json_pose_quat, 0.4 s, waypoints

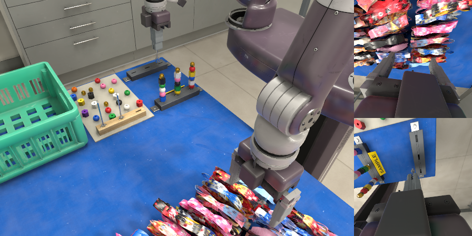R 232 -413 109, 1 1 -100, 2 -100 -1, 3. L 373 179 107, 0 0 -100, 0 -100 0, 94. Base. Camera 650 329 566, -41 -61 -68, -83 56 0
{"right": {"position": [0.232, -0.413, 0.109], "rotation": [0.006, -1.000, -0.009, -0.006], "gripper": 0.003}, "left": {"position": [0.373, 0.179, 0.107], "rotation": [0.000, 1.000, 0.000, -0.001], "gripper": 0.094}, "base": [0.000, 0.000, 0.000]}

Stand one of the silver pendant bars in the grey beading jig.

{"right": {"position": [0.208, -0.436, 0.092], "rotation": [0.001, -1.000, -0.009, -0.001], "gripper": 0.000}, "left": {"position": [0.373, 0.178, 0.107], "rotation": [0.000, 1.000, 0.000, 0.000]}}
